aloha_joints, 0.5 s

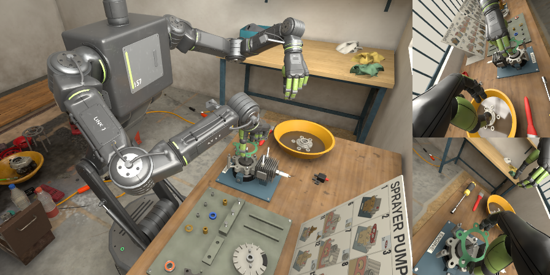R joints 63 21 -64 93 80 -71 -26, 452 35 950, 1 0 -100, 4 100 0, 70, tips 15 4 124, 23 87 125, 6 92 125, -10 43 56, -22 41 51. L joints 49 52 -25 95 87 -88 -33, 493 282 1032, 2 -1 -100, -48 87 -2, 26, tips 15 -26 124, 23 -67 125, 6 -67 125, -10 -40 66, -21 -39 60. Torso joints 449. Base. Camera 662 -599 1476, -40 69 -60, 87 49 -2
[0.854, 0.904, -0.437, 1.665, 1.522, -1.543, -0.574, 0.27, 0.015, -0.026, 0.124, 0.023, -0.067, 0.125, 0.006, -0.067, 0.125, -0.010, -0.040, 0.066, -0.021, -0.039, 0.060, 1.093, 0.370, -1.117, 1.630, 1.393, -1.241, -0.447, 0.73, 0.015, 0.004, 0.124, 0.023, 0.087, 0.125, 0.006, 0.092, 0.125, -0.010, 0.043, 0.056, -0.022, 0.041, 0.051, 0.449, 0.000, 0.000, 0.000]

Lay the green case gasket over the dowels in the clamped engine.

[0.854, 0.904, -0.437, 1.665, 1.522, -1.543, -0.574, 0.27, 0.015, -0.026, 0.125, 0.023, -0.068, 0.125, 0.006, -0.068, 0.125, -0.010, -0.040, 0.065, -0.021, -0.040, 0.060, 1.027, 0.371, -1.143, 1.603, 1.346, -1.180, -0.487, 0.58, 0.014, 0.013, 0.124, 0.024, 0.086, 0.126, 0.006, 0.085, 0.125, -0.010, 0.043, 0.056, -0.021, 0.041, 0.051, 0.449, 0.000, 0.000, 0.000]
